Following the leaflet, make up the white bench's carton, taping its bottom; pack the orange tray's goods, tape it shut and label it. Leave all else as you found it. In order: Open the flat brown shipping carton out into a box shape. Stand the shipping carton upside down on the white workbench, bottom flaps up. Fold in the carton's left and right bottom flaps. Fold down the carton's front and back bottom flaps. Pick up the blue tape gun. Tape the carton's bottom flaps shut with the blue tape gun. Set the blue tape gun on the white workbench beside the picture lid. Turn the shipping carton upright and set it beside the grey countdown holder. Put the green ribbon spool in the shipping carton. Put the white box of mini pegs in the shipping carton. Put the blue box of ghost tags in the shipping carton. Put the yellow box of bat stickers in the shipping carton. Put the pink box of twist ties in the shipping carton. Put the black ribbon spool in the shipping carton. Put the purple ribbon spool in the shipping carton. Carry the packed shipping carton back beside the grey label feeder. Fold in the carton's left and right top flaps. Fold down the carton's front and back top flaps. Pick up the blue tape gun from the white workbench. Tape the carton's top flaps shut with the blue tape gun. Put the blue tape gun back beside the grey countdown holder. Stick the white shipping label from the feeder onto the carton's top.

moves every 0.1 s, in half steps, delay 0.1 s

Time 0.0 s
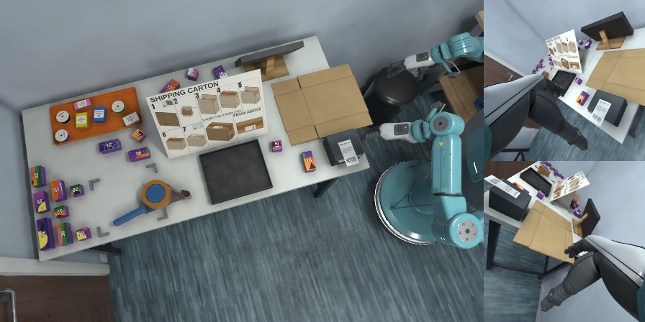C572 R649814434500600500401500513096t515488623i521606624m504606625e725808459 L606778354500600500599500487096t515512623i521394624m504394625e636746279

hold
R500506500 L500506500e498516505
R498520501e501504514 L498520501e493550509
R496542501499500498500e499518520 L498538501e488580513
R494560502498500494500e497538510 L498552501499500498500e487594516
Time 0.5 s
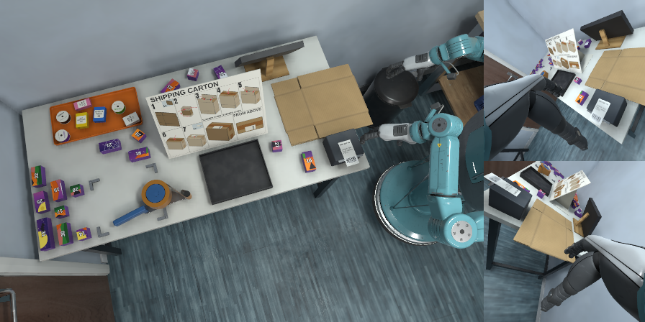C572 R648817434500600500401500513096t515488623i521606624m504606625e725808460 L606781354500600500599500487096t515512623i521394624m504394625e636751280

R494572500500500494500e499548498 L498558501e489596515
R496566500500500496500e499546498 L500550500e489586515
R496560501500500496500e496544500 L500544500e489578515
R496554501499500496500e494544500 L500542500e489574515
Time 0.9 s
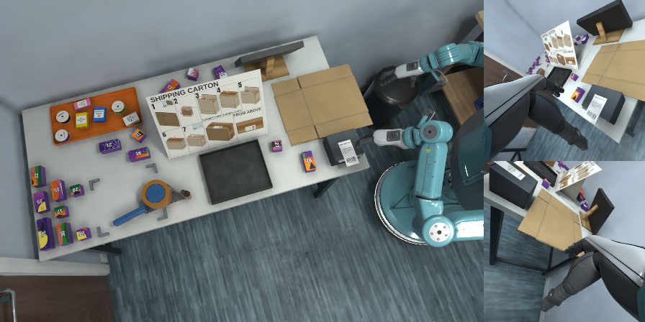C572 R647831434504600500401504513096t515488623i521606624m504606625e725817461 L606792354501600500599499487096t515512623i521394624m504394625e633770283

R496552500499500496500e492544501 L500540500e490574517
R496542500499500496500e487542505 L502530499e488562518
R498524501e487528505 L502514499501500502500e489534511
Re494510502 L502502499
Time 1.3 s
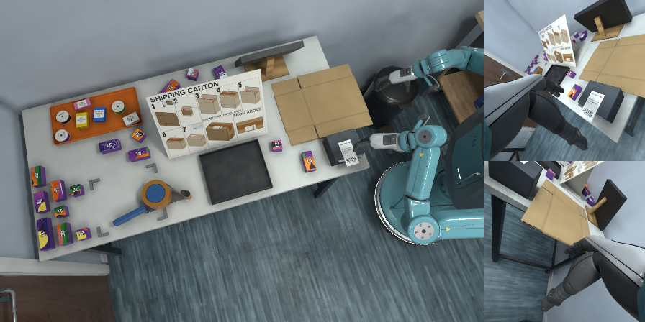C572 R647841434507600499401508513096t515488623i521606624m504606625e723827462 L606800354501600500599499487096t515512623i521394624m504394625e630786286

L502496499
hold
hold
hold
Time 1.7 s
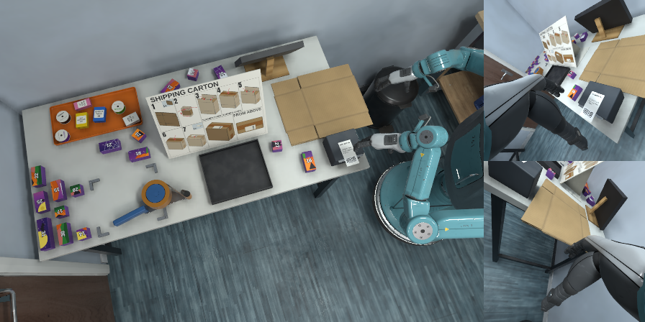C572 R647841434507600499401507513096t515488623i521606624m504606625e723828462 L606799354500600500599500487096t515512623i521394624m504394625e630787286

L500502500 B497504494
B491513480
B485524463
B479533449
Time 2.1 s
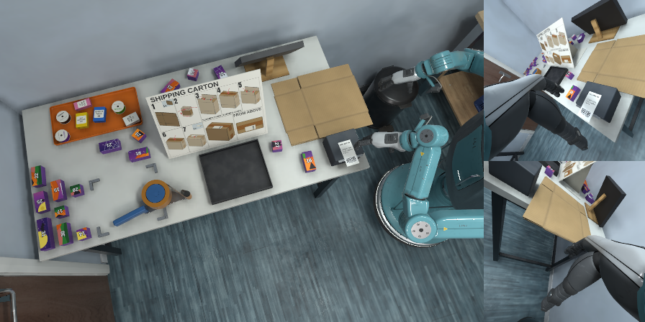C572 R652842434507600498402508517096t515488623i521606624m504606625e727828460 L608799355500600500599500483096t515512623i521394624m504394625e630787287

B475539440
B474541436
B475540438
B478536446
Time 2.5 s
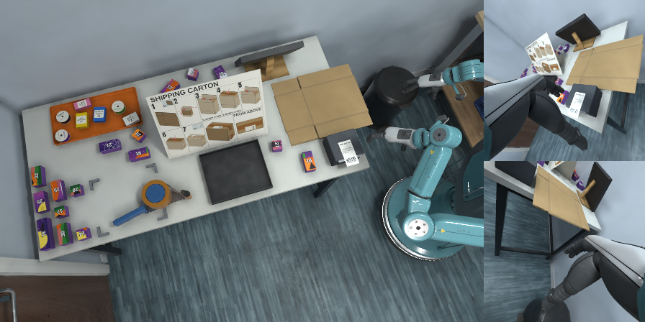C572 R678842429507600497406507535096t515488623i521606624m504606625e754828442 L620799359500600500594500465096t515512623i521394624m504394625e628787288

B482528458
B489517473
hold
hold
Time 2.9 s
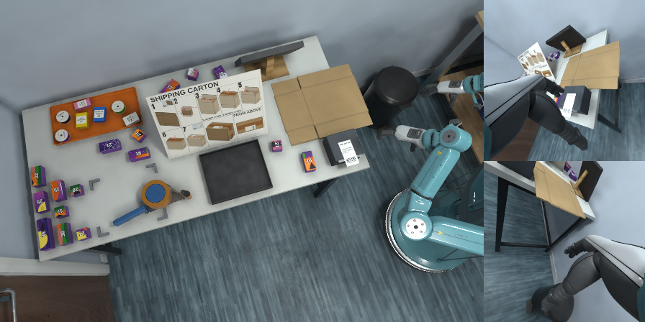C572 R692841423506600496411507545096t515488623i521606624m504606625e773828424 L627799360500600500589500455096t515512623i521394624m504394625e627787289

hold
hold
hold
hold
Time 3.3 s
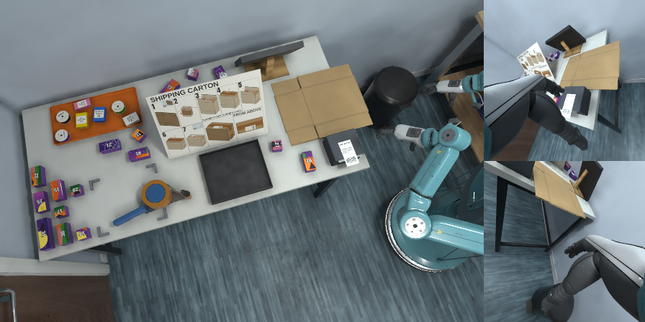C572 R692842423506600496411507545096t515488623i521606624m504606625e772828425 L626799361500600500589500455096t515512623i521394624m504394625e627787289

hold
Lt507496501i500497499m500499500
Lt537473501i501491496m500491499
Lt558443487i503475486m500478495
Lt552417467i505469479m500461483
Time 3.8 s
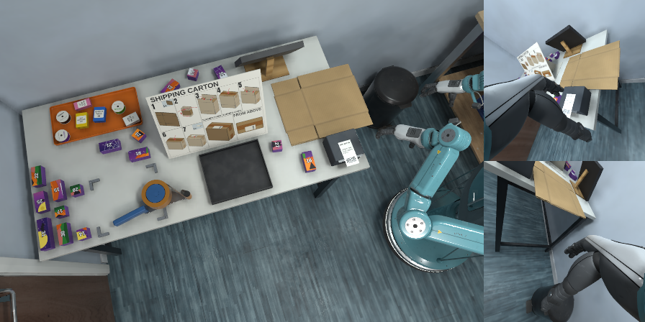C572 R692842423507600496411508545096t515488623i521606624m504606625e773828425 L626799361500600500589500455096t537500625i522390622m504389625e627787289

Lt513410453i505469475m500464479
Lt487435462m500476483
Li501494493m500489490
Lt486488494i500499498
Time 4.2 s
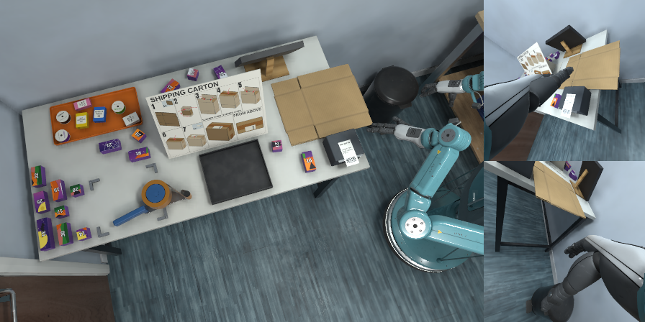C572 R692842423507600496411508545096t515488623i521606624m504606625e773828425 L626799361500600500589500455037t568405579i527357598m504349604e627787289

Lt491495498i500499499
R475506498505500503500t500506501i500494501m500494500 L497514505504504502500i500500499e497504487
R434518497513500509500t500511501i500489501m500488500 L491534511510512505500e494510466
R406526489519502516500t500511501i500488501m500488500 L488550513513518510500t499499499i500499498e495522454
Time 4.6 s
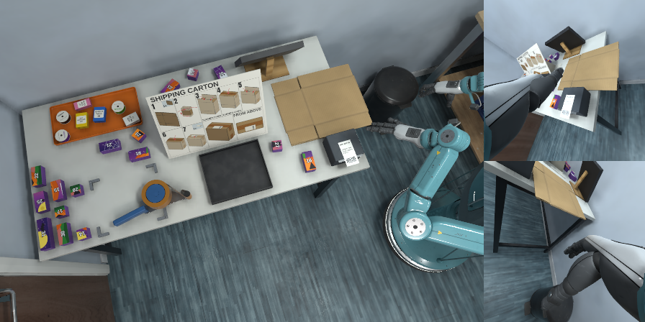C572 R688843423505600499411505545096t515491624i521602625m504603625e771828425 L626801362499600502588502453030t556397575i526358599m504346602e627787288

R400526476521502519500t500512500i500488500m500488500 L487556516515520508500e499534456
R405526463521502521500t500512500i500489500m500488500 L489556518515518508500
R409524452521504524500t500512500i500489500m500488500 L486558517515518508500
R415522438521506524500t500513500i500489500m500488500 L486558517516518510500e514556461
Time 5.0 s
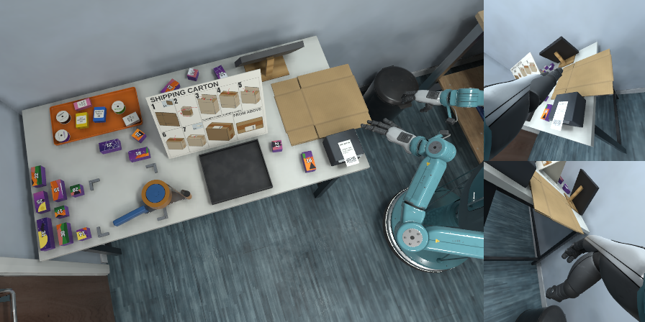C572 R667848418492599514412486546066t515506624i521587626m504588625e757835419 L623813366494599513581513442030t555396575i527357597m504346602e626793280

R420516426522506526500t500512500i500489500m500488500 L486558517516520510500
R429512418521506527500t500501500i500499500m500499500 L486556517515520508500
R435508416518508530500t501511499i500492499m500496499 L486554517515518508500
R439502418518512530500t500500499i500496500m500497500e460518429 L486552515518518508500
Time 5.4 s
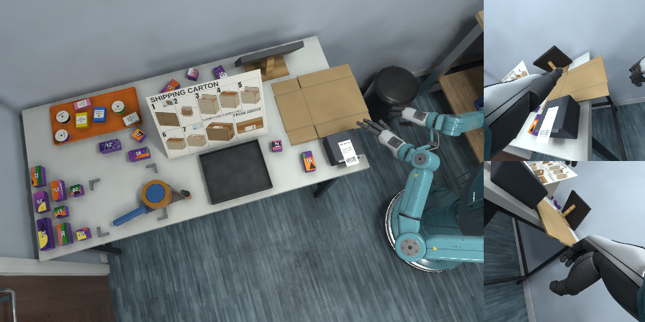C572 R650851403475592529419464546047t515516624i521578626m504578625e746843405 L620825370490596525570525433030t555396575i527357597m504346602e629803272

R442496421516514531500t500503500m500495500e448506449 L489550512518518508500
R443488433516516531500t500508499i500494499m500497500e444500456 L491544511515518508500
R443482449513518531500t502524495i500485496m500493498e446498449 L492540509515518508500
R441476469512518529500t500502500i500499500m500498500e444492451 L492536507515520508500
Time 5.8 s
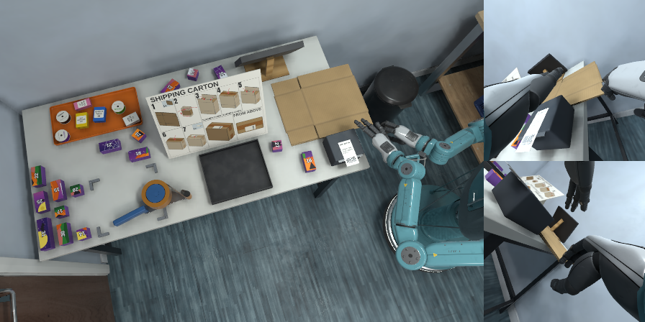C572 R637850388460581543435442549033t515523624i521570625m504573625e736845392 L617835373488592537559537428030t555396575i527357597m504346602e633810265

R439472487511520531500t499493501i500506501m500501500e440486462 L494532502515518508500
R452476499508514522500m500503501 L497522503512514505500
R477488501504506510500
hold
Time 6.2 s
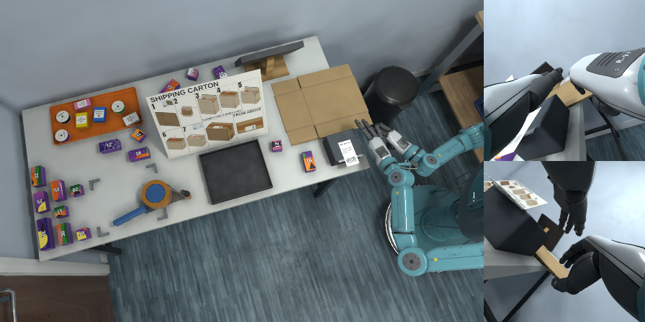C572 R626844385452569553453428551035t515522624i521572625m504573625e724843383 L616840374489588547548546426030t555396575i527357597m504346602e635813260

hold
hold
hold
R501502502
R500502503
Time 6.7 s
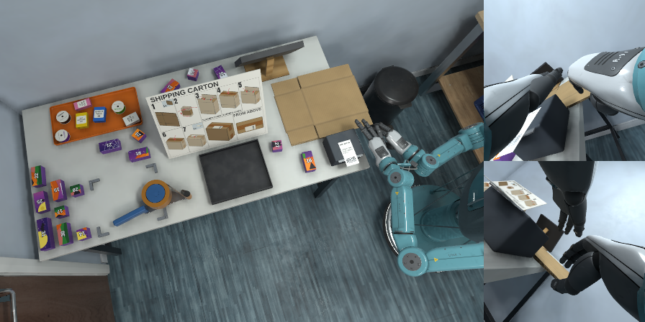C572 R626844385451569553453428551037t515521624i521573625m504573625e724842383 L616840374489587547548546426030t555396575i527357597m504346602e635813260

R500502503
hold
hold
R498502504
R494512529
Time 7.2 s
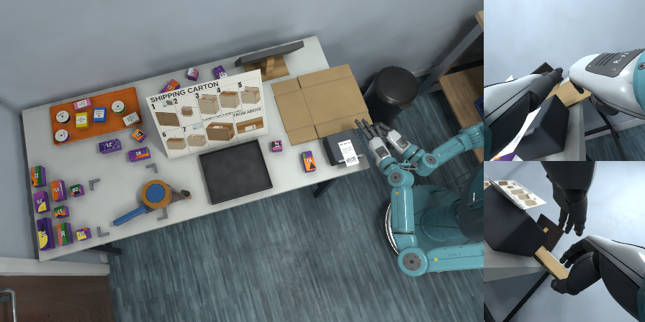C572 R626844385451569553453428551037t515521624i521573625m504573625e724843383 L616840374489587547548546426030t555396575i527357597m504346602e635813260

R487520556500502500500
R486522560
R486518551
R488514545
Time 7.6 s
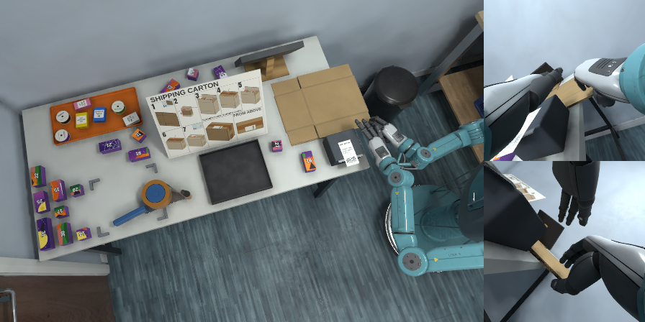C572 R624848395452569554454428552037t515521624i521573625m504573625e724842388 L616840374489587547548546426030t555396575i527357597m504346602e635813260

R490510543
R492508528
hold
hold
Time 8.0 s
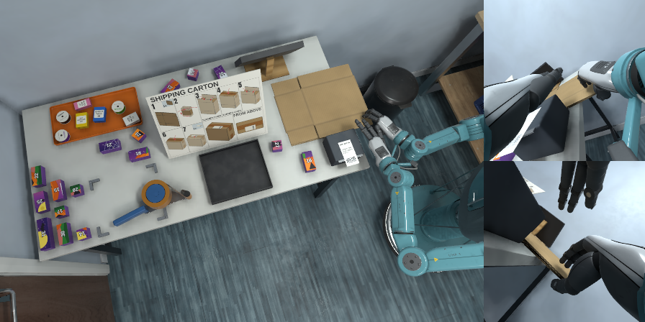C572 R621850403452569554454428552037t515521624i521573625m504573625e724841392 L616840374489587547548546426030t555396575i527357597m504346602e635813260

hold
hold
hold
R500498497
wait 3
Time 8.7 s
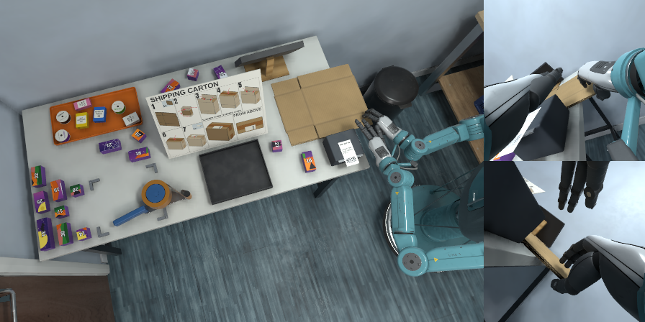C572 R621850403452569554454428552037t515521624i521573625m504573625e724841392 L616840374489587547548546426030t555396575i527357597m504346602e635813260

Rt500505500i500496500m500495500
hold
Ri500496500
Rt500501500i500496500m500495500
Rt500498500i500496500m500495500
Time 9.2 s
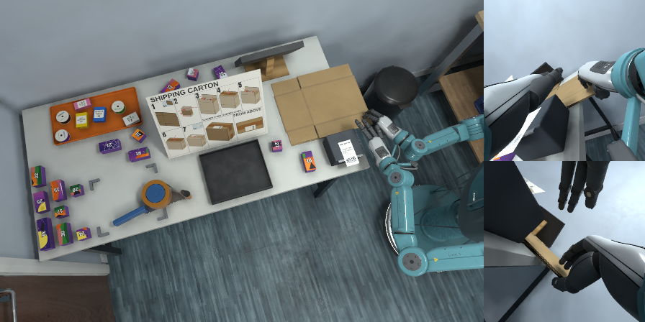C572 R621850403452569554454428552029t515525624i521569625m504568625e724841392 L616840374489587547548546426030t555396575i527357597m504346602e635813260

Ri500496500
Ri500496500m500495500
Ri500496500m500495500
Ri500496500m500495500
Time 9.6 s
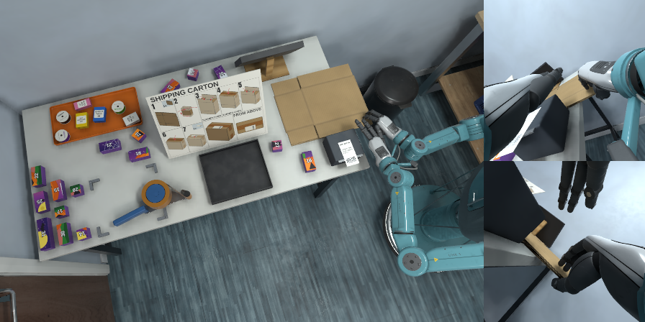C572 R621850403452569554454428552025t515523624i521564625m504562625e724841392 L616840374489587547548546426030t555396575i527357597m504346602e635813260

Ri500495500m500495500
Ri500495500m500495500
Ri500495500m499500500
Ri500495500m500501500
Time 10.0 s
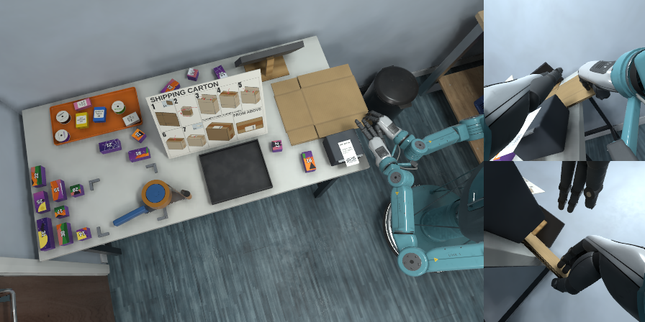C572 R621850403452569554454428552020t515522624i521559625m504557626e724841392 L616840374489587547548546426030t555396575i527357597m504346602e635813260

Ri500495500
Rt501502500i500498500m500499500
Rt501508499i500496498m500497499
Rt501509499
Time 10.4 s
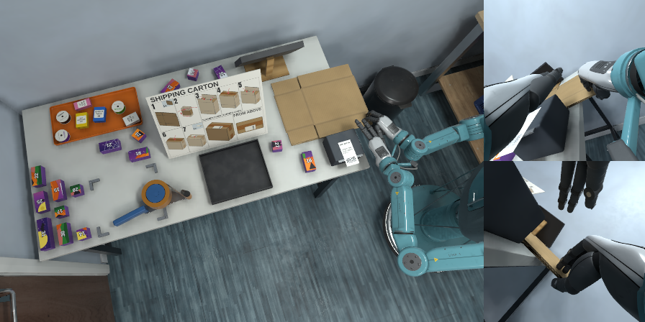C572 R621850403452569554454428552019t515523624i521555626m504558626e724841392 L616840374489587547548546426030t555396575i527357597m504346602e635813260

Rt500509499i500495498m500496499
R501500504500498500500t500509498i499495498
R505500515500496500500t500509498i499494498m500495498
R510500523499492498500t501511498i499493498m501494498
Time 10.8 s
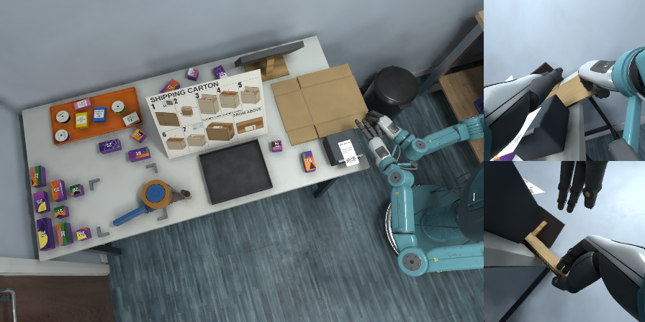C572 R621850403451569553453428551015t515526624i521554625m504557626e725841392 L616840374489587547548546426030t555396575i527357597m504346602e635813260

R511500528499490498500t501511498m501493497
R512500532500490500500t501512497i500492497
R512500535500490500500t501514497e528494545
R513500539499488498500
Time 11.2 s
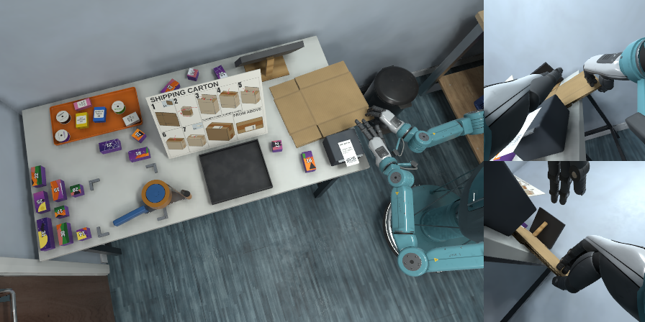C572 R624850409447569550450427547014t515526624i521554625m504556625e730842398 L616840374489587547548546426030t555396575i527357597m504346602e635813260

R514500544497486497500t501516496i499491496m500493497
R512500545496486495500 L507504505
R512500545495486494500t502517495i499490496 L520510514
R511500546495486494500 L530512522
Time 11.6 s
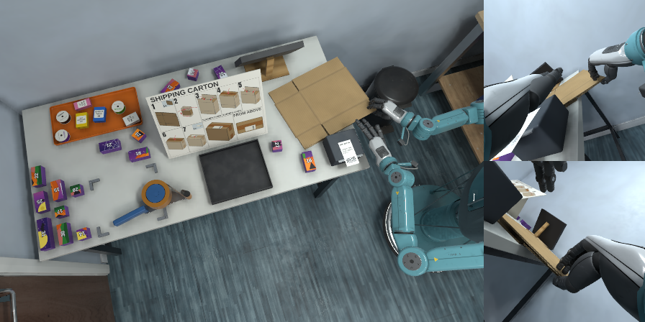C572 R626849418444570543444429543013t514527624i521553625m504556625e736839409 L618841375489587547548546426030t555396575i527357597m504346602e635814260

R511500546493486492500t503519494i499489495m500492496 L531514524
R511498546495486491500 L523520520
R509498545494488490500t503521493i498487494 L510532515
R508496543492488488500e514462554 L502540509
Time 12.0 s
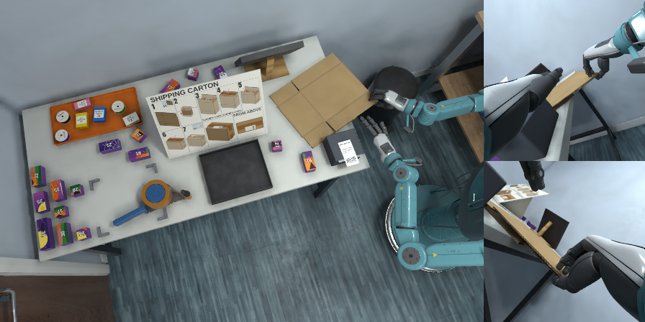C572 R629849427443574535437433538012t515527624i522554625m503555624e742835419 L623845379489587547548546426030t555396575i527357597m504346602e638818265

R505496543494488487500t503523493i498486494e510456555 L499542508
R506496540493488485500t503524492i499485494m501492497 L497542508
R507494536491490484500t503526492 L492542509
R505496530493490485500t503527490i501485493 L489542509
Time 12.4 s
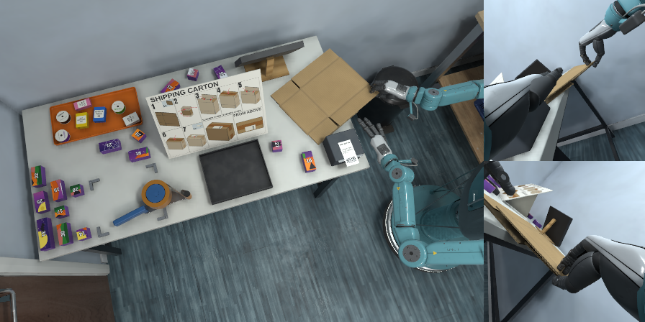C572 R630848436446580527429440535013t515526624i519553625m503555625e745827429 L623854381489587547548546426030t555396575i527357597m504346602e641822267

R502498527494492487500t502529490i501484493m501491496 L489542509
R501498520495494488500t501531489i500484492 L491534508
R501500510t500532488i496483491
hold
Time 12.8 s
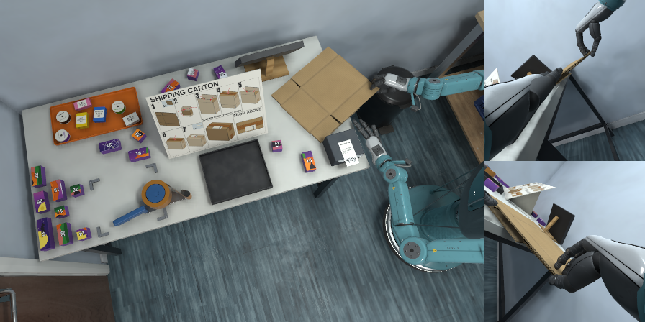C572 R631847440449583522424444533013t521523625i527552625m504551623e746821435 L621861383489587547548546426030t555396575i527357597m504346602e644825269

Rt498534487i493484492
L500500500
R500504503 L498502501
R498504507498500494500t500533488i498483492 L497506505500498500500e500500506
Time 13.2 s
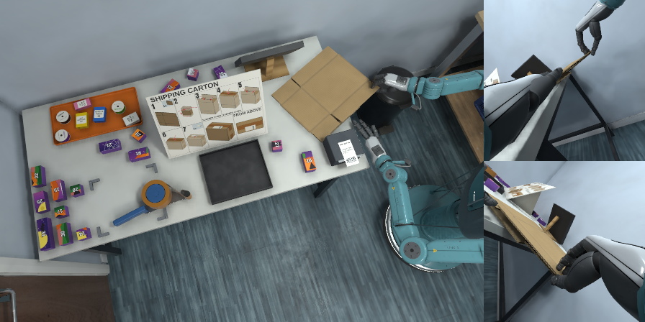C572 R631847440449583522424445533012t518525625i520552624m503552623e746820435 L621861383489587547548546426030t555396575i527357597m504346602e644825269

R495502512 L497508508e501502510
R495502515 L497508508500496500500e504504510
R495502512 L495508507
R496502511 L495508507500496500500
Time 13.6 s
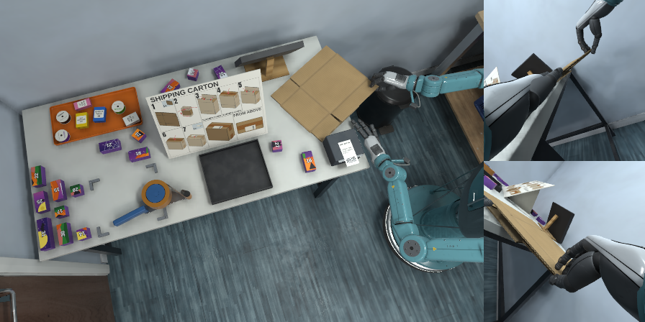C572 R630847443449583522424445534012t521524625i524552624m504551623e746820436 L620863384488587547550546427030t555396575i527357597m504346602e644825271

L495506507
R498504504
hold
hold
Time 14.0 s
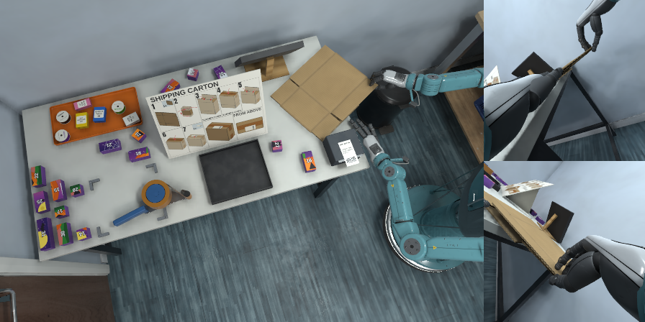C572 R630847444449583522424445534012t521524625i525551624m504551623e745819436 L619864385487587547551546427030t555396575i527357597m504346602e645826273

hold
L499504514500494500500
L499506530500490500500
R499504498 L498506534
L494506529
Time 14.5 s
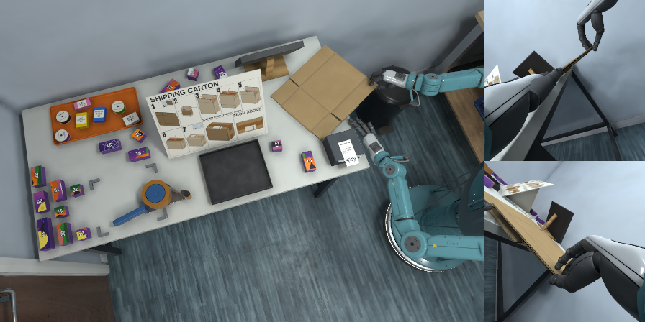C572 R630847444449583522424445534012t521524625i525551624m504551623e745819436 L619864388485587546553546429030t555396575i527357597m504346602e647828276

L494506526
L495508525m501499499
L495506528
L495504525498500501500
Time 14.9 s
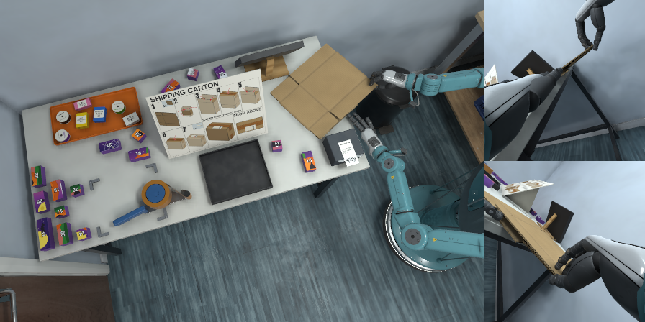C572 R630847444449583522424445534012t521524625i525552625m504550623e745819436 L618866394485587547554547430030t555396575i527357597m504346602e648828283

L497500515m501500499
Lm501499498
Lm501499499
Lm501499498
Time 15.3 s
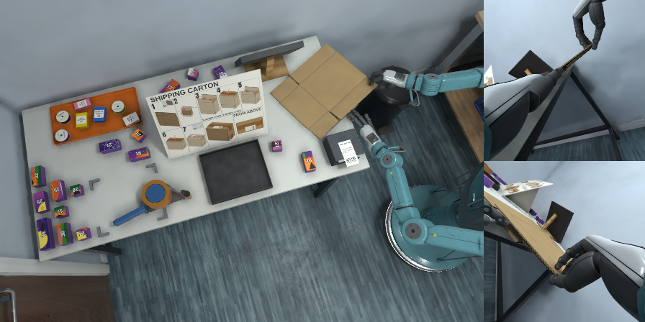C572 R630847444449583522424445534012t521524625i525552625m504550623e745819436 L617866397484587546554547430029t555396575i527357597m504347603e649827286

R500500500500500500500 Lm501500499
Lm501499498
Lm501499499
Lm500501500
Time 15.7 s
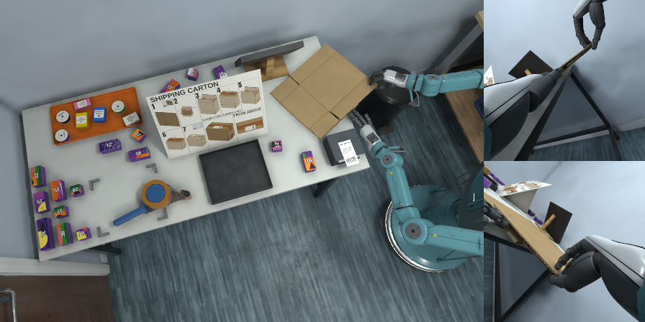C572 R630846445448582523425443534012t521524625i525552625m504551623e746820435 L617866397484587546554547430029t555396575i527357597m505347602e649827286

R500500500500500500500 Lm500500499
Lm500500499
Lm500498498
Lm500498498
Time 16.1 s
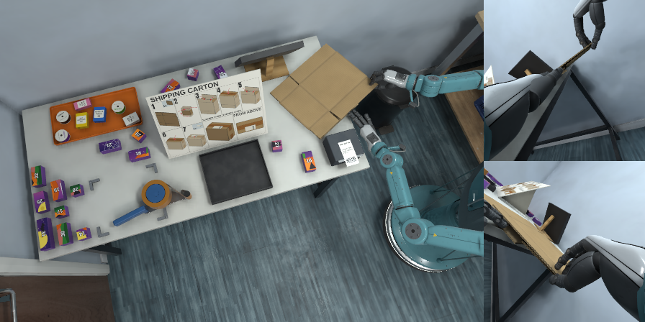C572 R630846445447581523426442535011t520525625i525552625m504551623e746821435 L617866397484587546554547430030t555396575i527357597m505346601e649827286

Rt499531489
Rt499516496i497492497m501497499 L497502500500502500500m500499499
Rt500499500i500501500m500501500 L493504498497506500500
L492504497496506498500m500499500
Rt500498500i501502500m499502500
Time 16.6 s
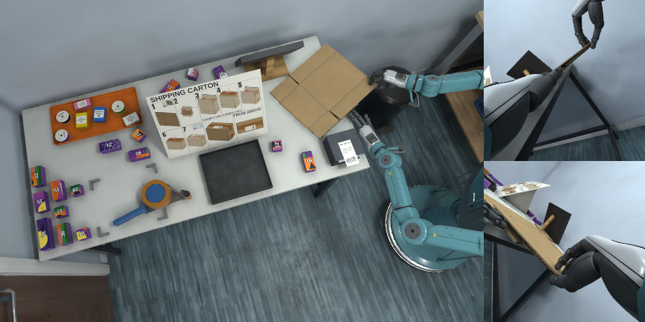C572 R629846444447582523426442535013t521523625i525552625m504551623e746821435 L616867397486588545552546428030t555396575i527357597m505345600e648826286

Ri501502500m500502500 L499500498500502500500m499501502
Rt500498499i501504500m500503500 L500500500
Rt497495499i500514500m500513501 Lm499503503
Rt495491499i498519501m500517502
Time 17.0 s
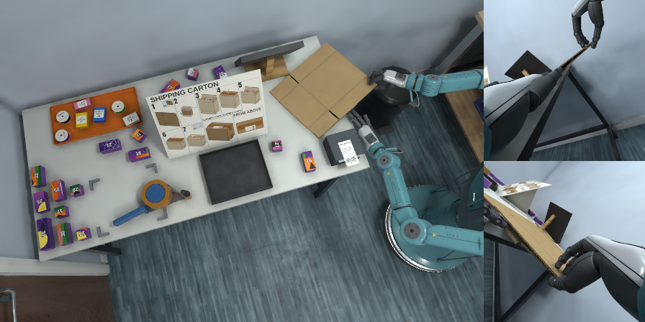C572 R630846445448582523425443534018t521521625i526554625m504554623e746820435 L616867397486588545551545427030t555396575i527357597m505345601e646825286

Rt494486499i499521501m500518502
Rt496485499i497520500m501520501
Rt499490500i497515500m500518501
Rt500498500
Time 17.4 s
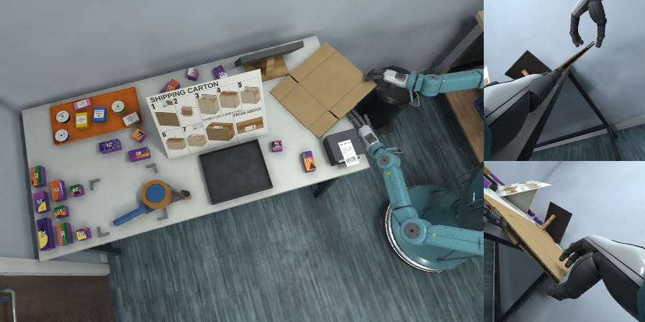C572 R630846445448582523425443534058t515506624i524580626m504577625e746820436 L616867397486588545551545427029t555396575i527357597m504347602e646825286

Rt500502501m500506500
R500502500501498507500 L498498501
R500506497506494519500t500502500 L497496505502498499500
R502508496509490526500 L495496507
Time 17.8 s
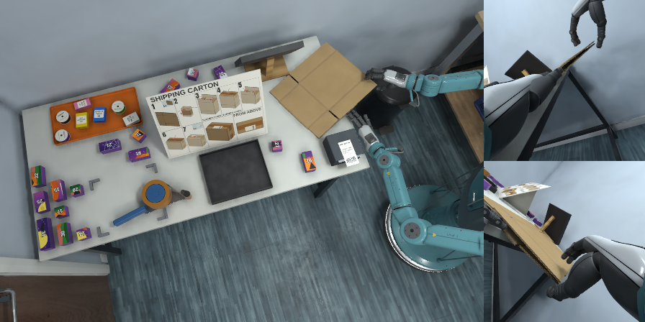C572 R629846445446581523426442534065t515506624i522586626m504586625e746821435 L616867397486588545551545427029t555396575i527357597m504347602e646825286

R502504496511490528500 L494498505497500500500m500499499
R500500497511490528500 L494500502
R500500497508490528500 L494504500494500500500
R500502500508490528500 L499508498
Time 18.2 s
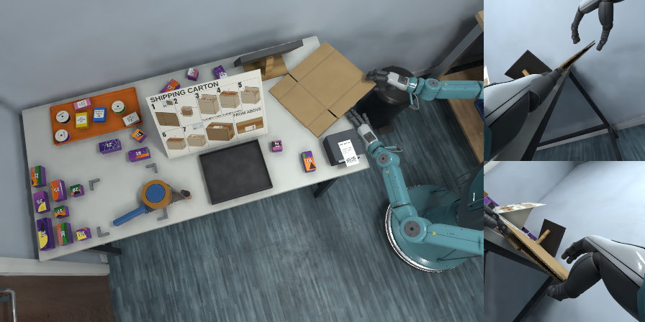C572 R629846444428565523439424523064t515507624i522586626m504587625e751830426 L615867398486589544552545427029t555396575i527357597m505347603e646824287

R500502500511490528500 L499510498494500500500m499499499
R501506502509490526500 L499510498493502498500
R501506502509490526500 L499506498493502498500m499502502
R500506500509490526500 L499504498492500497500
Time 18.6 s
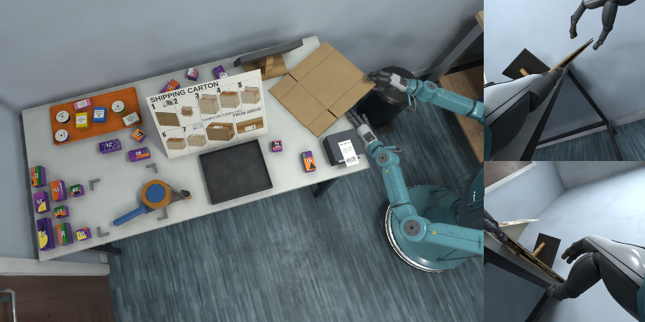C572 R629846444415549520453413514064t515507624i522586626m504587625e747842406 L615868397487590541551542425031t555396575i527357597m505344599e645823288

R499502498511490528500 L500500497489500496500m499504504
R500500500509490529500 L499496496486500496500
R498500501509490529500 L498494494483500496500m498503504
R489500509507494520500 L499494493482502497500m498505507
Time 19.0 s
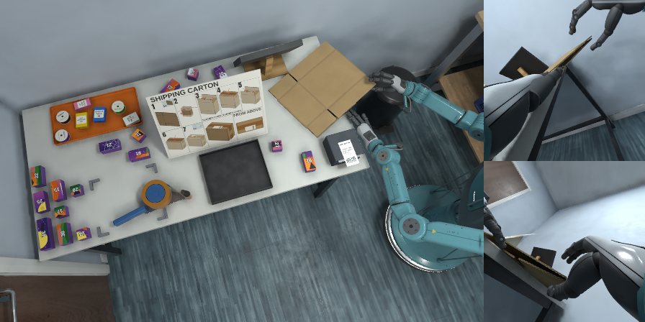C572 R629846443407531517469405506064t515507624i522586626m504587625e737845394 L615867397487592537551538423031t555396575i527357597m505344598e643820289

R479498521 L500494494482502497500
R472496529500498503500 L499492496480500496500
R471498533 L500494494480500496500m499506507
R472492529502500496500 L499498496485500495500m499506507
